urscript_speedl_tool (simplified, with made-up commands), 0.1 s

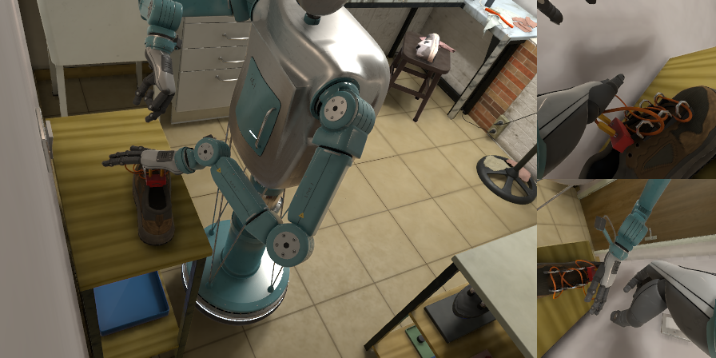R -138 703 801, -47 83 -30, 60 5 -80, 28, tips 15 17 124, 15 76 126, 6 43 74. L -117 882 741, -27 96 7, 96 27 0, 29, tips 55 -104 74, 27 -143 97, 4 -153 102. Base. Camera 1010, 17 73 66, 97 -23 0

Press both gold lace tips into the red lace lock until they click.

right: speedl(in_tool([0.000, 0.000, 0.000, 0.00, 0.00, 0.00]), a=5)
right: rq_move(180)
right: set_thumb([0.000, 0.000, 0.000])
right: set_index([0.000, 0.000, 0.000])
right: set_middle([0.000, 0.000, 0.000])
left: speedl(in_tool([-0.006, 0.013, 0.055, 0.00, 0.00, 0.00]), a=5)
left: rq_move(177)
left: set_thumb([0.000, 0.000, 0.000])
left: set_index([0.000, 0.000, 0.000])
left: set_middle([0.000, 0.000, 0.000])
set_base([0.000, 0.000, 0.00])
